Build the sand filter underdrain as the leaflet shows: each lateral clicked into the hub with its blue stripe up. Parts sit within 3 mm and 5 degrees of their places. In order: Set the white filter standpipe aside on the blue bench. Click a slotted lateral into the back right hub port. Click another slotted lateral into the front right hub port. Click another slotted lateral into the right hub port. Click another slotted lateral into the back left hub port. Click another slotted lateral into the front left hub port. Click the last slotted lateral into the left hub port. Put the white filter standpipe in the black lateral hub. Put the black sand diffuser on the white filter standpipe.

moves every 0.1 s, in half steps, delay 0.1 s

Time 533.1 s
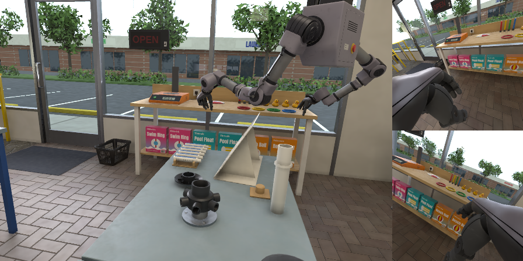C515 R701574708475593528510473596096t515488623i526605624m505606625r484606622l460602603e766493631 L523565644532593519549501413034t515478624i523429625m505428625r489460567l473462560e579534562

L489534481476524503500
L488540475473528504500
L487540472474530506500
L489540473473528511500
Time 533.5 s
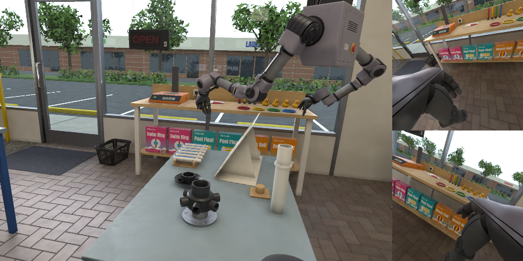C515 R701574708475593528510473596096t515488623i526605624m505606625r484606622l460602603e766493630 L521571639532595500535488407034t515478624i523429625m505428625r489460567l473462560e574530566

L491540474475528515500
L491542474477530516500
L488540475479530520500
L488542475481530521500
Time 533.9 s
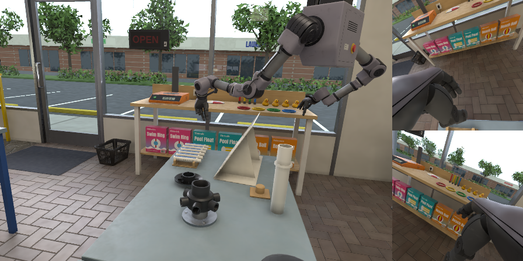C515 R701574708475593528510473596096t515488623i526605624m505606625r484606622l460602603e766493630 L518580633521595477517474405034t515478624i523429625m505428625r489460567l473462560e572527570

L488542475484530523500
L486542474489530524500
L486544471490530525500
L489548471495530525500
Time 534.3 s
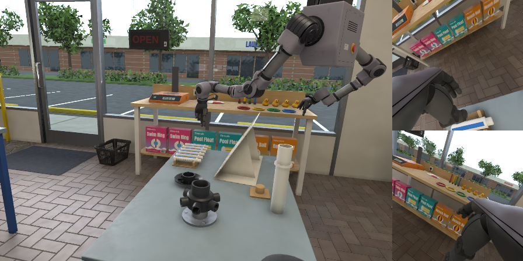C515 R701574708475593528510473596096t515488623i526605624m505606625r484606622l460602603e766493630 L514588627500593464502464407034t515478624i523429625m505428625r489460567l473462560e574527572

L491548470498530525500
L492552468500530524500
L491554470502528523500
L492554476502520516500
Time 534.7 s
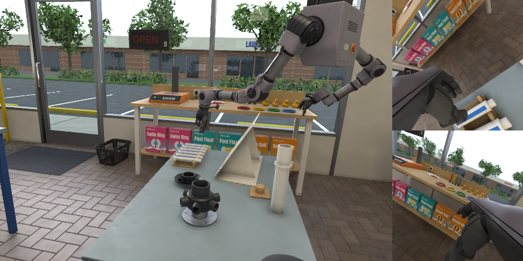C515 R701574708475593528510473596096t515488623i526605624m505606625r484606622l460602603e766493630 L511598621476590465488461409034t515478624i523429625m505428625r489460567l473462560e578531567

L491544484502510508500
L493526493
L498510496
hold
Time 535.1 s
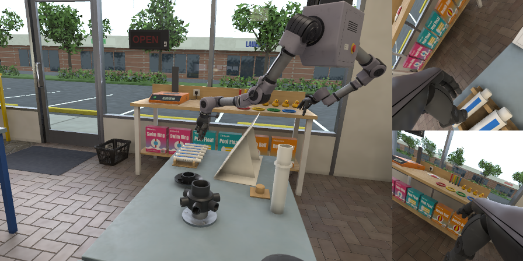C515 R701574708475593528510473596096t515488623i526605624m505606625r484606622l460602603e766493631 L509607617466588468482461410034t515478624i523429625m505428625r489460567l473462560e579533564

hold
hold
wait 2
L496512495500504500500
L491524489500506500500
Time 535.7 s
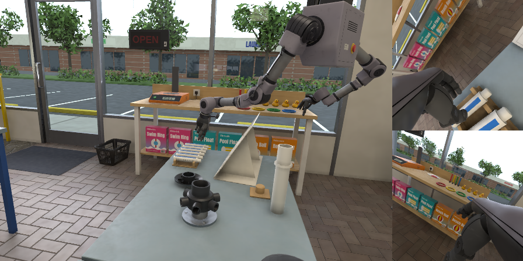C515 R701574708475593528510473596096t515488623i526605624m505606625r484606622l460602603e766493630 L509607617466588468482461410034t515478624i523429625m505428625r489460567l473462560e579533564

L487530487
L488528489
L490524493
L491524492t500498500i500501500m500502500
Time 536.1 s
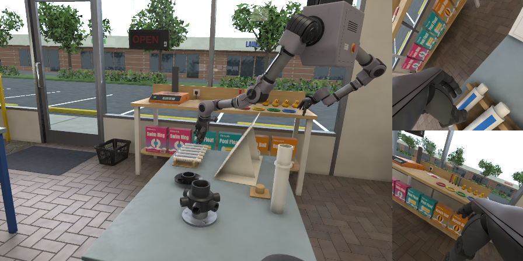C515 R701574708475593528510473596096t515488623i526605624m505606625r484606622l460602603e766493630 L507613615465588469480461410034t515478624i523429625m505428625r489460567l473462560e576532564

L491524492t500495500i500504500m500505500
L491520492m500505500
L495510497t500496500i500504500m500505500
Lt500496500i500504500m500505500
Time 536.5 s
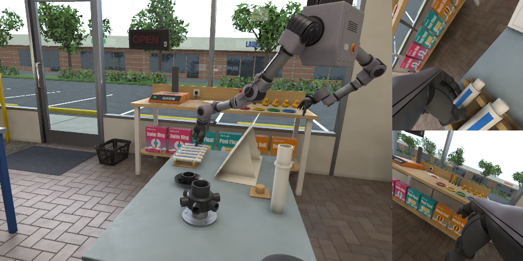C515 R701574708475593528510473596096t515488623i526605624m505606625r484606622l460602603e766493630 L505618613465588469480461410027t515474624i522432625m505433626r489460567l473462560e573530566

Lt500501500i500504500m500501500
L500502500i500504500
Lt501494499i500502500m500504499l500500499
Lt502480495i500506498m500509497r500500497l500500498
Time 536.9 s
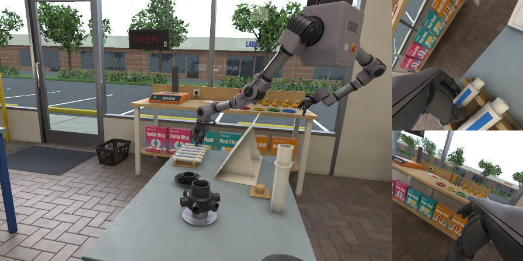C515 R701574708475593528510473596096t515488623i526605624m505606625r484606622l460602603e766493630 L505618613465588469480461410025t515475625i522436625m505435626r489460567l473462560e573529566

L500496500t503470490i499511496m500514494l500500497
L500482500t503468488i499513495m500515493r500500497
L498464499i499514495m500517493r500500497l500500498
L495448487498496499500r500500497l500500498
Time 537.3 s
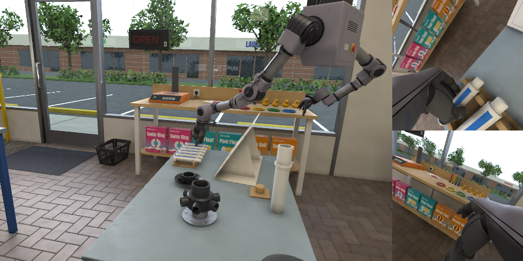C515 R701574708475593528510473596096t515488623i526605624m505606625r484606622l460602603e766493630 L505617613465588469480461410020t515471624i522436625m505436625r489460564l473462557e573530565

L488442468498490496500r500500497l500500498
L478446437496480492500r500500497l500500498
L467456410494472491500
L465468394492468490500r500499497l500499498
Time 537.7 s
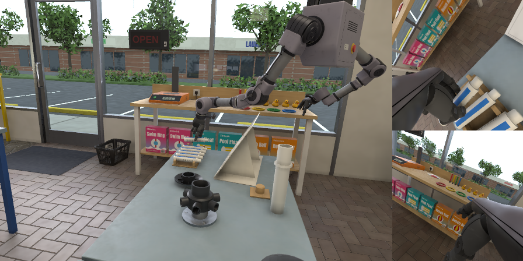C515 R701574708475593528510473596096t515488623i526605624m505606625r484606622l460602603e766493631 L503606607469589466485460409020t515471624i522437625m505436626r489460560l473462555e575534557

L469476389491466489500
L475482387491464489500
L477486388492464490500r500499499l500499498
L482490387494466491500
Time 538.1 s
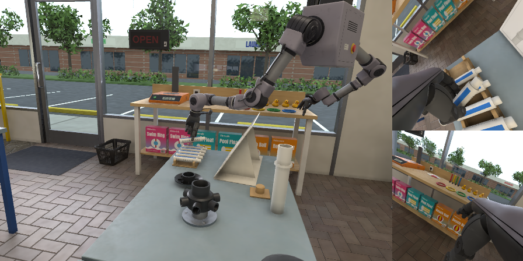C515 R701574708475593528510474596096t515488623i526605624m505606625r484606622l460602603e766493631 L497600584486588455504455411020t515471624i522437625m505436626r488459557l473461553e570535542

L488494383493466493500
L493498382493464493500
L499502381493464496500
L505504385493466496500
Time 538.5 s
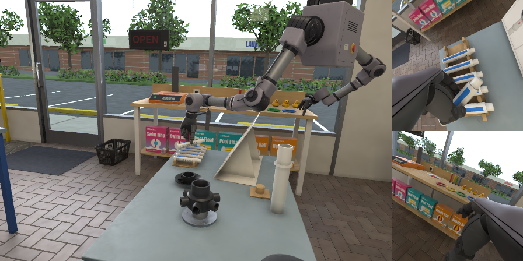C515 R701574708475593528510474596096t515488623i526605624m505606625r484606622l460602603e766493631 L496599559502586450524451416020t515471624i522437625m505436626r488458556l472461551e566534523

L511506384493466496500
L514508384492466497500
L518508384492466497500
L524510386492466497500
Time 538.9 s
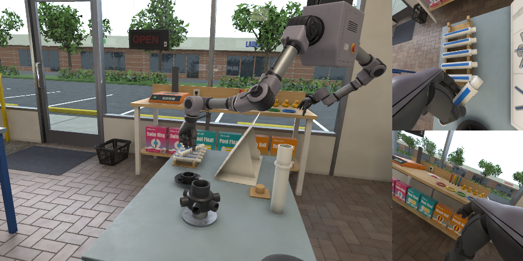C515 R701574708475593528510474596096t515488623i526605624m505606625r484606622l460602603e766493631 L498600536517584448542446427020t515471624i522437625m505436626r488458556l472461551e566529503

L527508388493466500500
L534508390493466500500
L539506389491464499500
L543506389491464499500
